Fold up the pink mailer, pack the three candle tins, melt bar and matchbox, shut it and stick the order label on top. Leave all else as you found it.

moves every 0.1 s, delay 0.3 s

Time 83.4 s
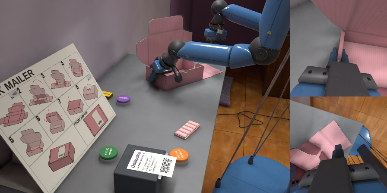C528 R584625590497600500598503517000e660578563 L509638548461578549582506557015e598578478

R513507511501483499500 L498508501503501501500
R511506511501484499500 L499507501504501500500
R506504506500490499500 L499507501503501500500
hold
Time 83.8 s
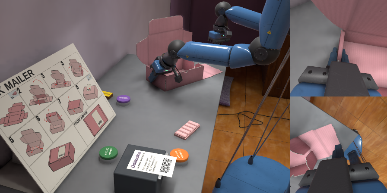C528 R591628595498600500590502543000e664578563 L509638548461578549582506557015e598578478

R499501500 L498507501502501502500
hold
hold
hold
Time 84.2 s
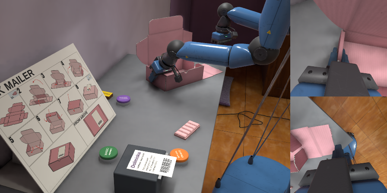C528 R594630597499600500582501557000e665578562 L509638548463578550582502557014e598578478

hold
R497500500
R496501500
R496501501
hold
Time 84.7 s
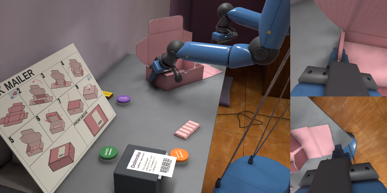C528 R594630597499600500583501556000e665578562 L509638548463578550582502557014e597578478

hold
R498511502500499499500
R497521503
R495525501
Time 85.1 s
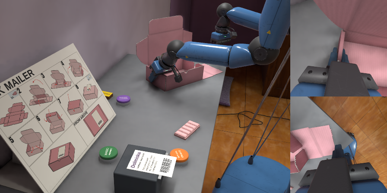C528 R593630598499600500583501556000e665578562 L509638548463578550582502557014e597578478

R495524499
R495519498
R495512498
R495507497
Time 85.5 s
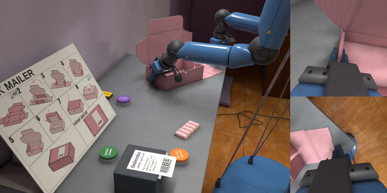C528 R592639598500600500582500557000e664578563 L509638548463578550582502557014e597578478

R494503497
R494502497
hold
R497500499
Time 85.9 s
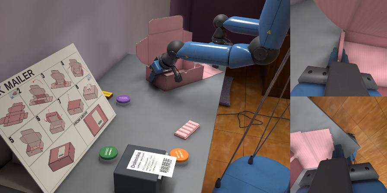C528 R591643597500600500582500557000e663578563 L509638548463578550582503557014e597578478

R497496499
R496492499500499500500
R496489499
R495486497
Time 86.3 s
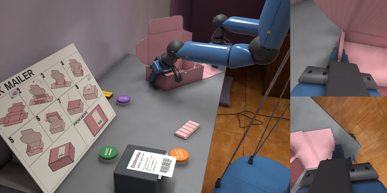C528 R590643597500600500582500557000e662578563 L509638548463578550582502557014e597578478

R493484496
R491483494
R488482493
R485484491
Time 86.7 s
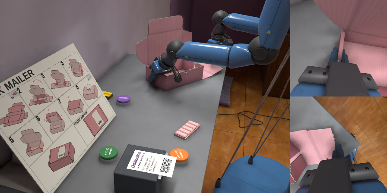C528 R590637596501600500582499557000e662578563 L509638548463578550582502557014e597578478

R485486491
R494489497498500502500
R504494504497500504500
R513507509496500506500
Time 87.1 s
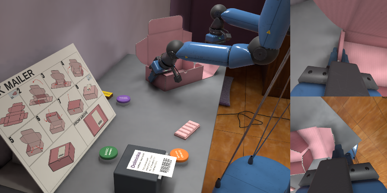C528 R585630593501600501582499557000e659578564 L508638548463578550582502557014e597578478

R516520512495500506500
R512528510496500505500
R506529506497500504500
R502518502
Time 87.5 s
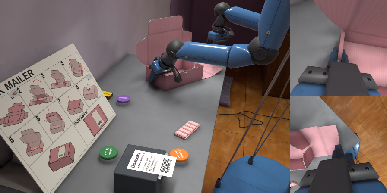C528 R589630595494600496582507557000e662578563 L508638548463578550582502557014e597578478

R500506500500500501500
hold
hold
hold
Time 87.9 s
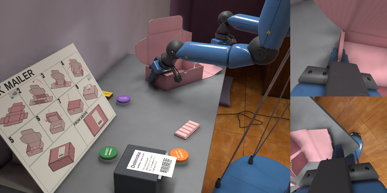C528 R591640598489599492581514557000e666578562 L508638548463578550582502557014e597578478

hold
hold
hold
R499500501
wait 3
R497505499
R496509497
R495507497
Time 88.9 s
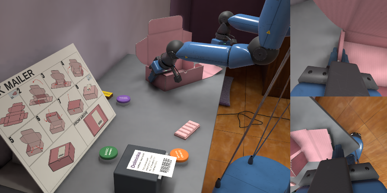C528 R592640598489599492581514557000e667578562 L508638548463578550582502557014e597578478

R494501498498500502500
R494495497496500506500
R494491497494500510500
R492488495492500512500
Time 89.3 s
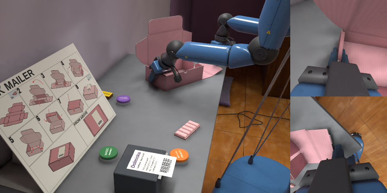C528 R591642597489599492581514557000e666578562 L508638548463578550582502557014e597578478

R488487493491500512500
R485488491491499512500
R483490489492499511500
R482493488495500506500
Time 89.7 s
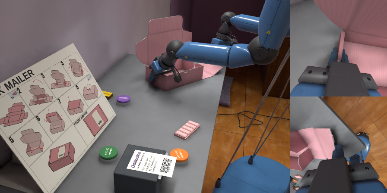C528 R588638595476596484578529555000e669578561 L508638548463578550582502557014e597578478

R482496488498500502500
R484502490
R487507492
R488510493500500499500
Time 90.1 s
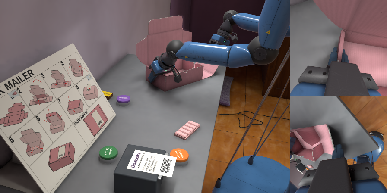C528 R582633591462589473573546551000e669578560 L508638548463578550582502557014e597578478

R490513494501500499500
R490503495501500499500
R492492495
R490486494
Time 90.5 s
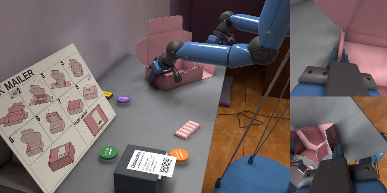C528 R577635587462589473573546551000e667578562 L508638548463578550582502557014e597578478

R489486493
R492491495
hold
hold
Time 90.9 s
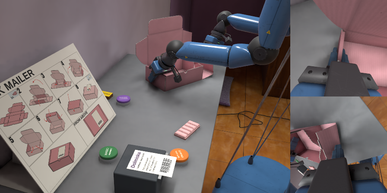C528 R574633585463589474573545551000e665578562 L508638548463578550582502557014e597578478

hold
hold
R498501499497500504540
R498501498494501508500
R497501497492501511500
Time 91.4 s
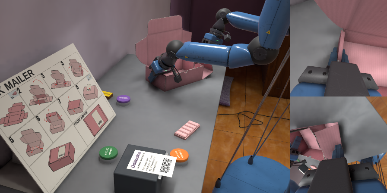C528 R572630584463589474573545551000e665578562 L508638548463578550583502556014e597578478

R494501496491500512500
R489499493492500511500
R484496490494500508500
R482497489498500503500
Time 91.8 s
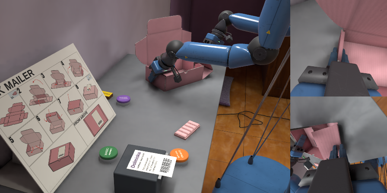C528 R572630583454583469568556547017e667578561 L508638548463578550583502556014e597578478

R482498489502500498500
R483499489505500492500
R485500490507500489500
R490501494505500492500
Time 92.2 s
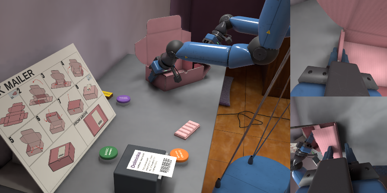C528 R566629579445574462561567542040e667578561 L508638548464578550583502556014e597578478

hold
hold
hold
R495501497504500496500
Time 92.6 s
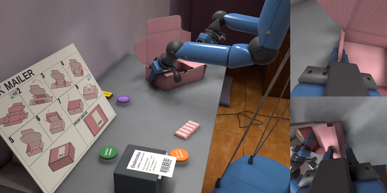C528 R561627575453582468568557546040e661578563 L508638548464578550583502556014e597578478

R490501494507501494500
R488501494507502494500
R489500495507502495500
R491500497506501496500
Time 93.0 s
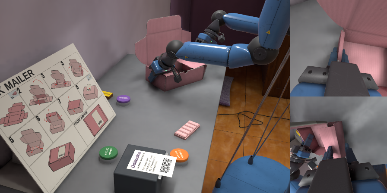C528 R560627575455584470569554548040e660578563 L508638548464578550583502556014e597578478

R493500498504501497500
R496501499503501498500
hold
R498502501500500500500
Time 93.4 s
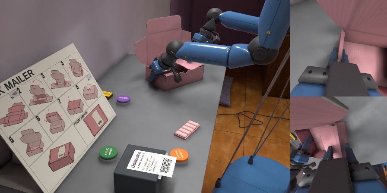C528 R556627572460589480574544551040e656577564 L508638548464578550583502556014e597578478

hold
hold
R498503501506501497500
R498504502512503495500
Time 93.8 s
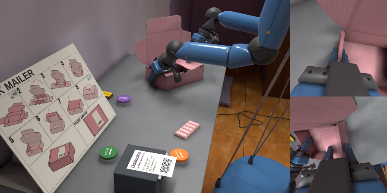C528 R555627572461590482575542551040e655577563 L508638548464578550583502556014e597578478

R497505503516504495500
R496506505518504495500
R495507505518503495500
R495507505518502495500
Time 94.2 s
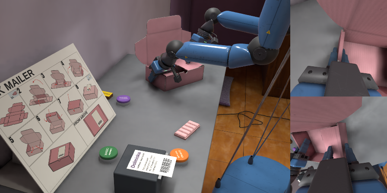C528 R555627572464593491577535553040e654577563 L508638548464578550583502556014e597578478

R495508506518502495500
R495509506518501497500
R494509507518501500500
R494508508518501503500
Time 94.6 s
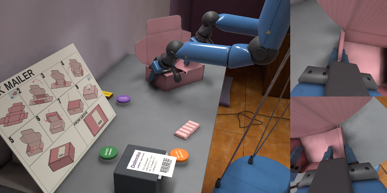C528 R553630574471594518581514556041e650576560 L508638548464578550583502556014e597578478

R497509505517500506500
R499509502514499507500
R499506501508499504500
R499503500503500501500
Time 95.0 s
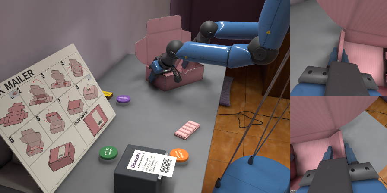C528 R551633577472585544583499556040e647575558 L508638548464578550583502556014e597578478

hold
hold
hold
R501502502500500499490
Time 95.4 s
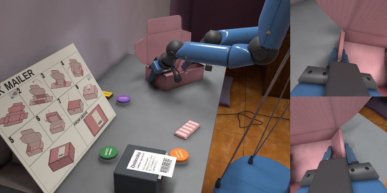C528 R551635577466576555582496557041e649576557 L508638548464578550583502556014e597578478

R504503504501500498490
R505504505501500498460
R505504504
R505506505
R505508505
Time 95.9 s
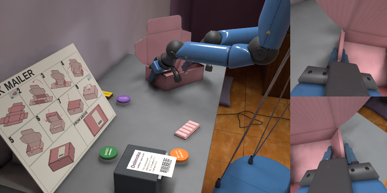C528 R552635578466576555582495557038e649576557 L508638548464578550583502556014e597578478

R505509504
R503510503
R502511503
hold
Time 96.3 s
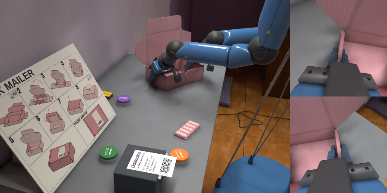C528 R553635579464576554582498557018e652576557 L508638548464578551583502556014e597578478

hold
R502516502501501497507
R502520502
R501520502
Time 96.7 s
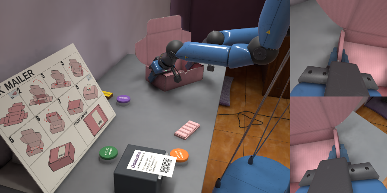C528 R554635579465576554582497557014e652576557 L508638548464578551583502556014e597578478

R501520503502500497507
R501520503
R500519504504500499507
hold
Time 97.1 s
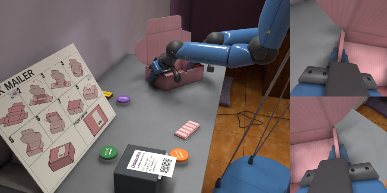C528 R554637579465577553582498557014e651576557 L508638548464578551583502556014e597578479

R500516505
R500512505506501501500
R500508505
hold
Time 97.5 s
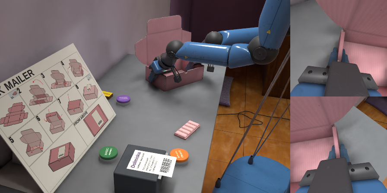C528 R554638578467580551582497557015e650576557 L508638548464578551583502556014e596578479

R499508504
hold
hold
R499505503503501502490 L501505502
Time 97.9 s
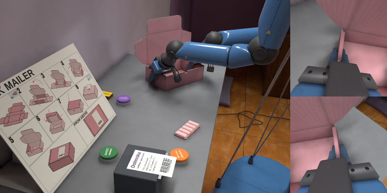C528 R554638579467579552582496557015e650576557 L508638548464578551583502556014e597578478

R499503503502500504500 L502503502501499503500
R497503504503498503500 L502502501501497503500
R496503506503496502500 L503502498501495503500
R494503507503493502500 L505502495501492503500
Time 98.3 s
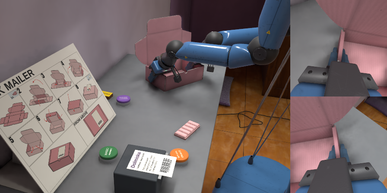C528 R554638579467579552582497557014e651576557 L508638548464578551583502556014e597578478

R491504509503490501500 L506502493500489503500
R488504510502488501500 L506503491500487503500
R487504509502487501500 L507503490500486503500
R487504508502487501500 L507502491501487503500
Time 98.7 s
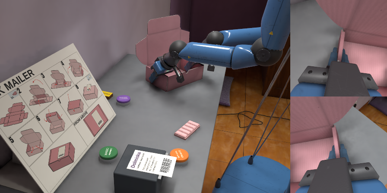C528 R552638580461578549577499563013e653577558 L509638546459578548578502563014e600578477

R487504508503489502500 L507502492501488503500
R490504506502492502500 L505502495500491503500
R493504504502495501500 L503503498500494503500
R495504503 L501503500
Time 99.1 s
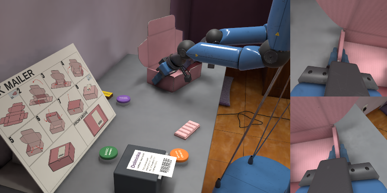C528 R548638583452578540563499577013e654577560 L512638541450578539564503577014e605578474

hold
hold
R497502502502500502540 L500501501500499503540
R497500502502500502540 L500499501500499503540
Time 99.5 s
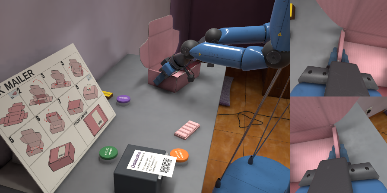C528 R546638584450578537558499581013e654577560 L514638540448578535559502581014e607578472

R497499502502500502540 L500498501500499503540
R498497501501500501540 L501495501499499502540
R502488499499501497540 L504487498497499498540
R507477497496501494540 L507477494496500494540
R511469496492500492538 L508470491494500491540
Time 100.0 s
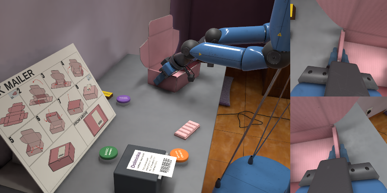C528 R546637584449578537558499582017e654577560 L514637540447577535558502581014e608578472

R514468497491500489500 L508468488492499488531
R515469498491500488500 L507469486491499487500
R514474499491500488500 L505475487492500488500
R508486500 L502486492495500492500
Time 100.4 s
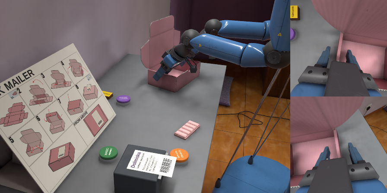C528 R549629583456584532558499581069e654577561 L516628538454583530558503581054e607578472

R502496501498500497500 L500495497
R501499500
hold
hold
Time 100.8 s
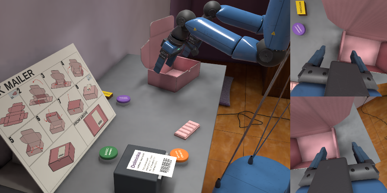C528 R554618583469592522558500582084e651576562 L519618533468592521558502582084e602578476

hold
hold
L501500500
R501500500 L501500500
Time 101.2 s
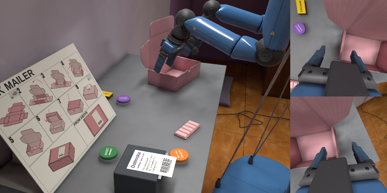C528 R554618583470593522558500582084e650576562 L519617532468593520558502582084e602578476

hold
hold
hold
R510499508499501499500 L490503491
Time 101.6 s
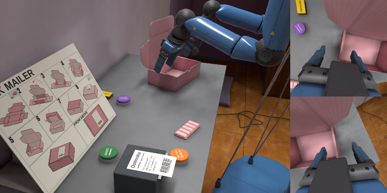C528 R554618583470593522558500582084e650576562 L519618532468593520558502582084e602578476

R521497516498501497500 L479507482499500500500
R528497522498500496500 L472509476499500499500
R530497524497501496500 L468510472499501499500
R528497523497501496500 L466510470499501499500
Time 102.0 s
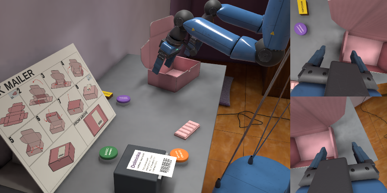C528 R558618585471594521559500581084e652577562 L516619530468593520558502582084e602578476

R524497519498501496500 L465511470499500499500
R519497515499501497500 L465510470499500499500
R515498511499500498500 L468510472
R509499507 L472508476499500499500
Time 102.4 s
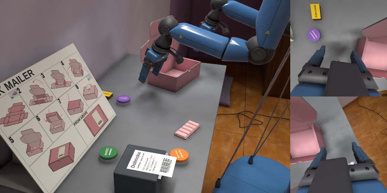C528 R570616595477596517559500581084e658578563 L501623517470594519559502581084e594578478

R503500503500500499500 L476507479
R500500500 L481505483499500500500
L486504487
L493502493
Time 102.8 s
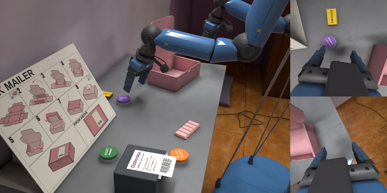C528 R575615600479597516559500580084e660578563 L488627506472594519559502581084e584576478

hold
hold
hold
hold
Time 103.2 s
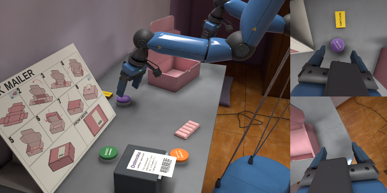C528 R575615599480597516559499580084e660578563 L483629501472594518559502581084e578574478

hold
L495510501500500499500
L490520502501501498500
L490522502
L493520502
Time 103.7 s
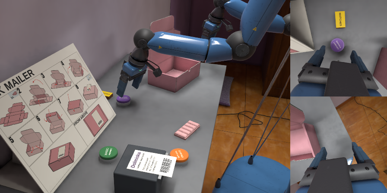C528 R575615599480597516559499580084e660578563 L483629501472594518559502581084e578574478

L496517503
L497512503
hold
L500501500
